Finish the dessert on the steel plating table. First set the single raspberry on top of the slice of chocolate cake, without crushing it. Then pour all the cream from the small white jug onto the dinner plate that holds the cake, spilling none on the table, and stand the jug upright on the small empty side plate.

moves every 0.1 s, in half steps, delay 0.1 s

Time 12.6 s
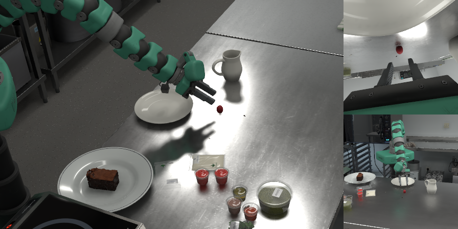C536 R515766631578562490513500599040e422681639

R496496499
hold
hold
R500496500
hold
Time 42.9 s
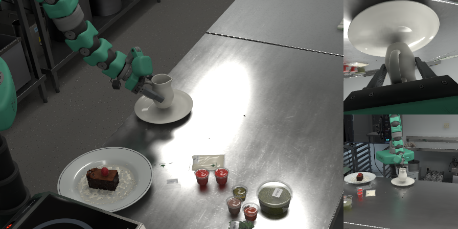C536 R474763638579561491511500599074e402666640

hold
hold
hold
hold
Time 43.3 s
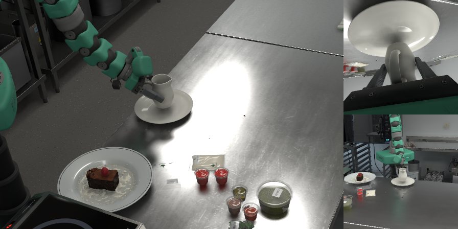C536 R474763638579561491511500599074e402666640

hold
hold
hold
hold
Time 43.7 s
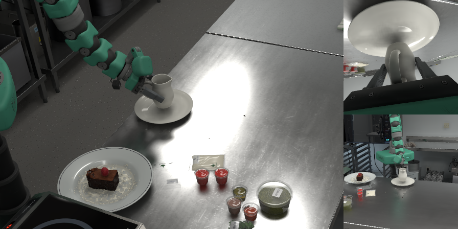C536 R474763638579561491511500599074e402666640

hold
hold
hold
hold
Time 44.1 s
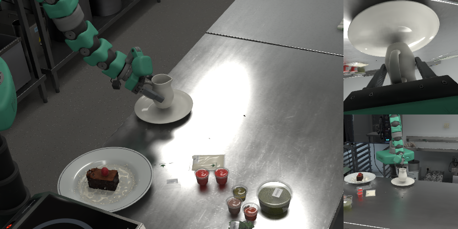C536 R474763638579561491511500599074e402666640

hold
hold
hold
hold
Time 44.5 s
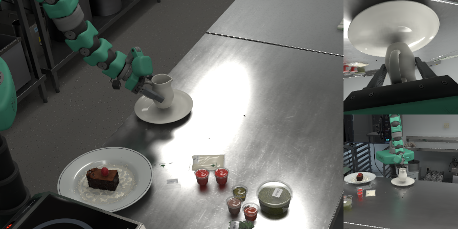C536 R474763638579561491511500599074e402666640

hold
hold
hold
hold
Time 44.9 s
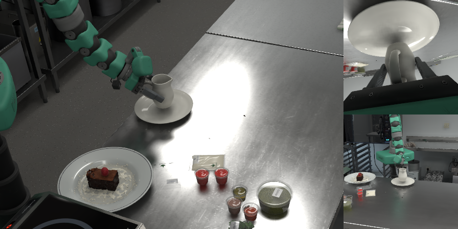C536 R474763638579561491511500599074e402666640

hold
hold
hold
hold
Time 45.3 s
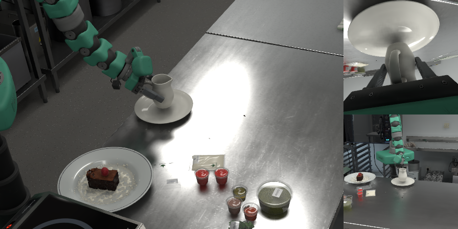C536 R474763638579561491511500599074e402666640

hold
hold
hold
hold
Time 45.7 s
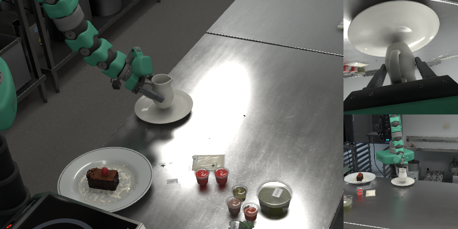C536 R474763638579561491511500599074e402666640

hold
hold
hold
hold
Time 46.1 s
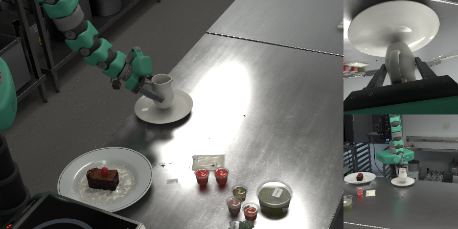C536 R474763638579561491511500599074e402666640

hold
hold
hold
hold
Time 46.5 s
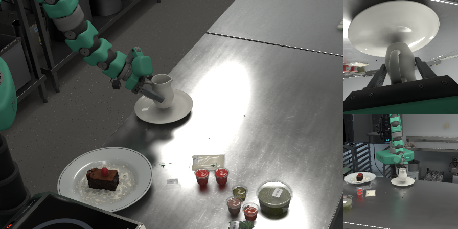C536 R474763638579561491511500599074e402666640

hold
hold
hold
hold
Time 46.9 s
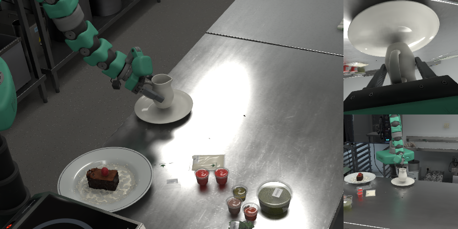C536 R474763638579561491511500599074e402666640

hold
hold
hold
hold
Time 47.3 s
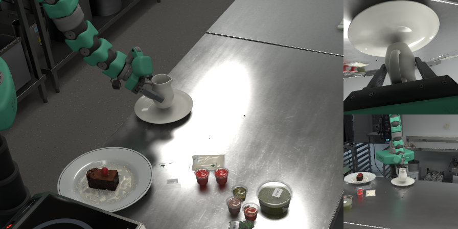C536 R474763638579561491511500599074e402666640

hold
hold
hold
hold
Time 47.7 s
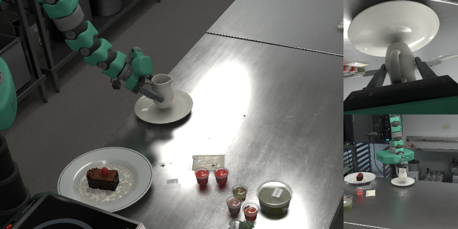C536 R474763638579561491511500599074e402666640

hold
hold
hold
hold
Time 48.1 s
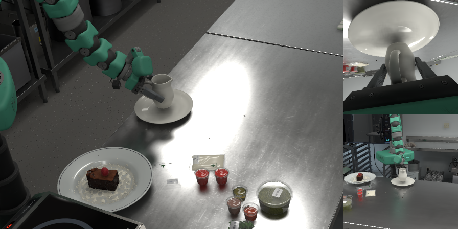C536 R474763638579561491511500599074e402666640

hold
hold
hold
hold
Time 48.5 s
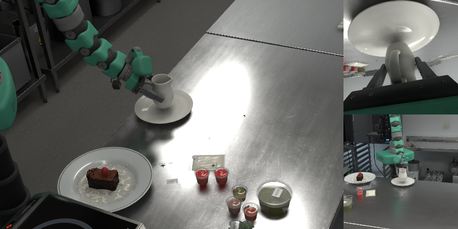C536 R474763638579561491511500599074e402666640

hold
hold
hold
hold
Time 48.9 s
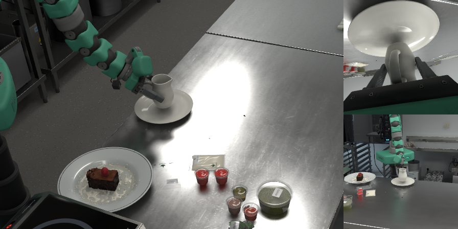C536 R474763638579561491511500599074e402666640

hold
hold
hold
hold
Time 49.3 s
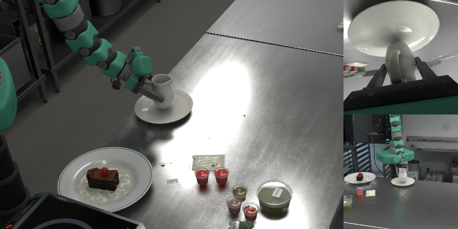C536 R474763638579561491511500599074e402666640

hold
hold
hold
hold
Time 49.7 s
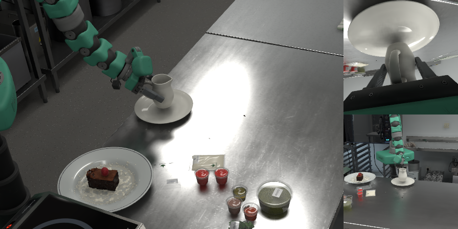C536 R474763638579561491511500599074e402666640

hold
hold
hold
hold
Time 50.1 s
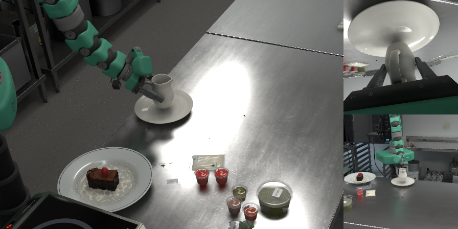C536 R474763638579561491511500599074e402666640

hold
hold
hold
hold
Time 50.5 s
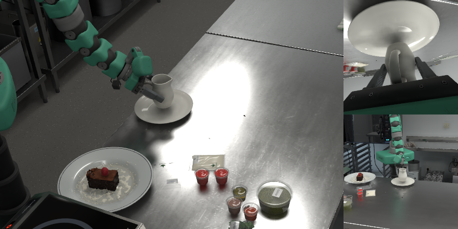C536 R474763638579561491511500599074e402666640

hold
hold
hold
hold
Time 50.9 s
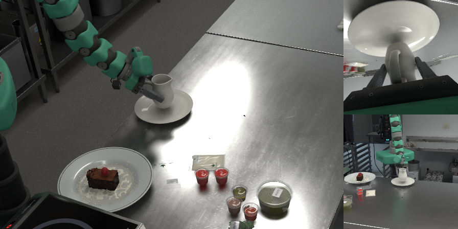C536 R474763638579561491511500599074e402666640

hold
hold
hold
hold
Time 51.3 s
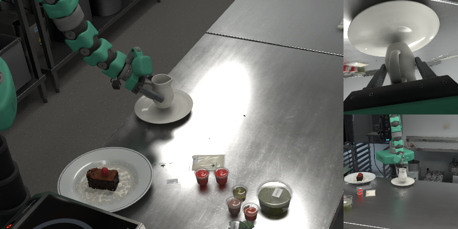C536 R474763638579561491511500599074e402666640

hold
hold
hold
hold
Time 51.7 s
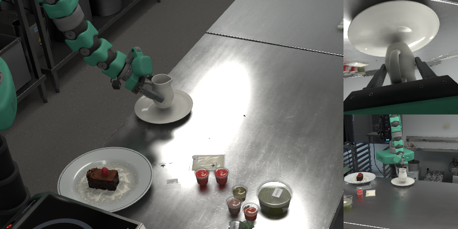C536 R474763638579561491511500599074e402666640

hold
hold
hold
hold
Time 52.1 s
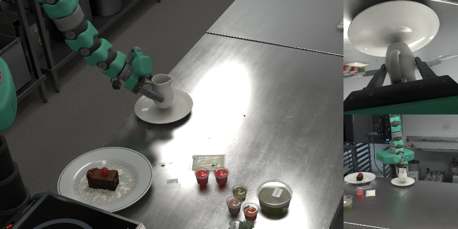C536 R474763638579561491511500599074e402666640

hold
hold
hold
hold
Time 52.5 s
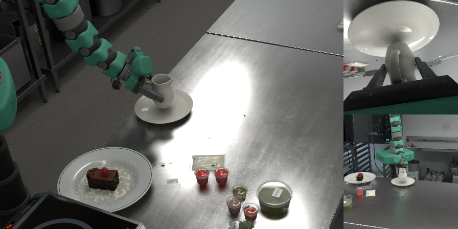C536 R474763638579561491511500599074e402666640

hold
hold
hold
R498506499
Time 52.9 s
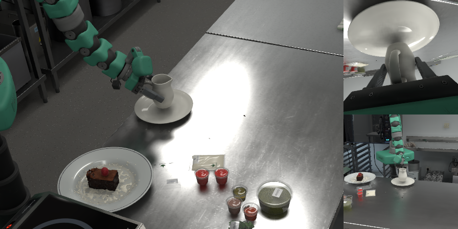C536 R474763638579561491511500599074e402666640

R498514499501502498500
R500518500
R499516502
R498512499
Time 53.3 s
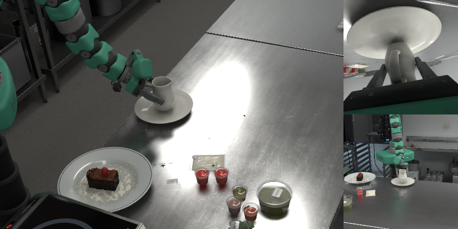C536 R475765638579560491512500599074e403669639

R496506499
hold
R497500501
hold
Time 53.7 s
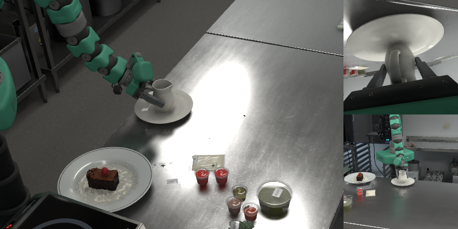C536 R474768638579560491512500599074e404671639

hold
hold
hold
hold
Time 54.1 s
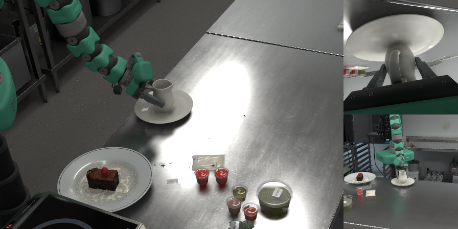C536 R474768638579560490512500599074e404671639

hold
hold
hold
R498496499500500500500
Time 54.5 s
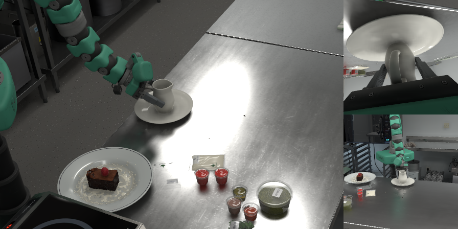C536 R474768638579560490512500599074e404671639

hold
hold
hold
R500498500500500500535
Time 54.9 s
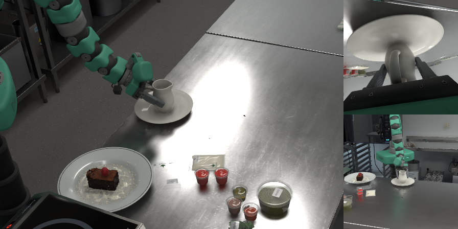C536 R474768638579560490512500599074e404671639

hold
hold
hold
hold
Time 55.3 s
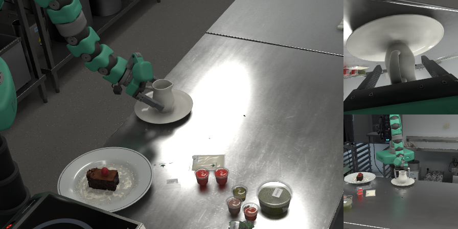C536 R475768638579560490512500599109e404671639

hold
R494494500
R480484503502500501500
R464470505
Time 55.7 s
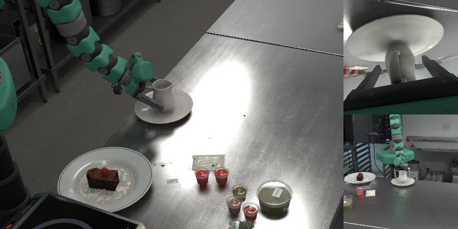C536 R474767638579560490512500599109e404671639

R451456504
R447444503
R447438503
R453440505
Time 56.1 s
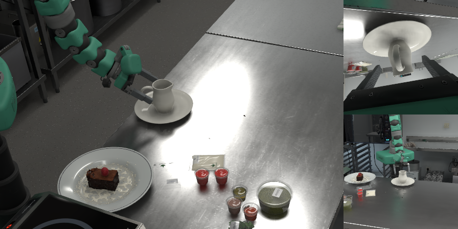C536 R465759639579560491512500599109e395662639

R464444503
R473456502
R485474500
hold
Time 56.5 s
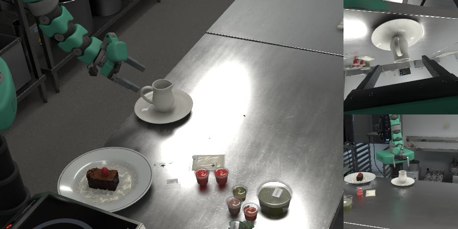C536 R456748640579560491512499599109e385652641

hold
hold
hold
hold
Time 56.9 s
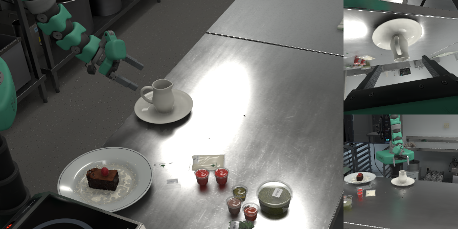C536 R456747640579560491512499599109e384651641

hold
R501496498
hold
hold
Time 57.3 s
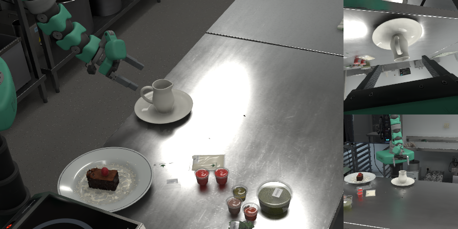C536 R456747640579560491512499599109e384651641

hold
hold
hold
hold
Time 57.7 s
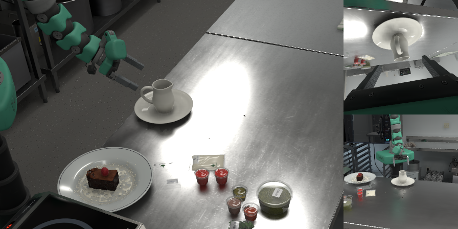C536 R456747640579560491512499599109e384651641

hold
hold
hold
hold
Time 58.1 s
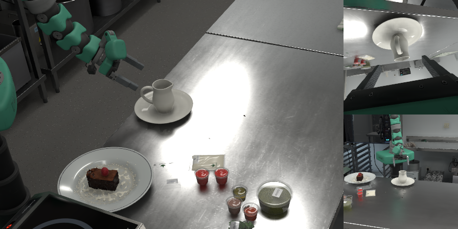C536 R456747640579560491512499599109e384651641

hold
hold
hold
hold
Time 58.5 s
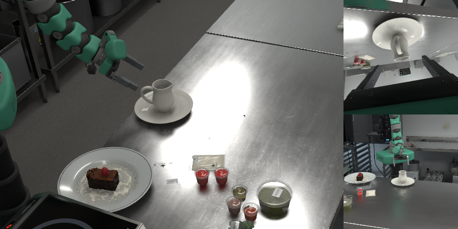C536 R456747640579560491512499599109e384651641

hold
hold
hold
hold
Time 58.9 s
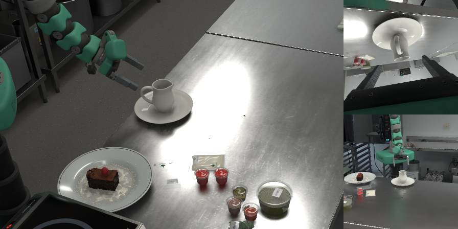C536 R456747640579560491512499599109e384651641

hold
hold
hold
hold
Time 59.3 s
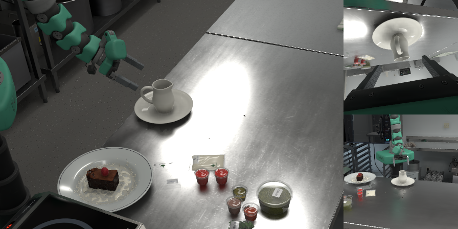C536 R456747640579560491512499599109e384651641

hold
hold
hold
hold
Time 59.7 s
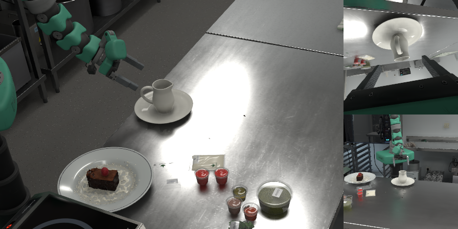C536 R456747640579560491512499599109e384651641

hold
hold
hold
hold
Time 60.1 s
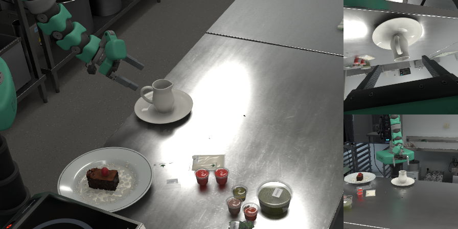C536 R456747640579560491512499599109e384651641

hold
hold
hold
hold
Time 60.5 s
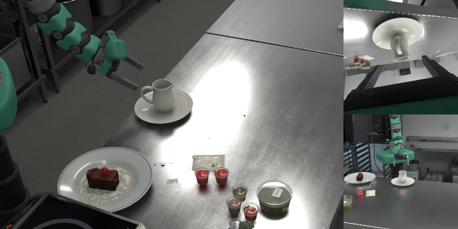C536 R456747640579560491512499599109e384651641

hold
hold
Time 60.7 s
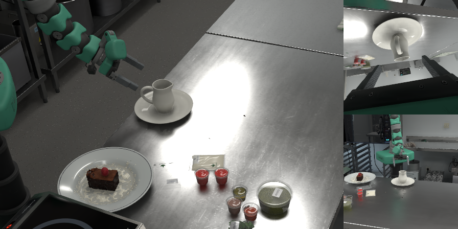C536 R456747640579560491512499599109e384651641

hold
hold
hold
hold
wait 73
done
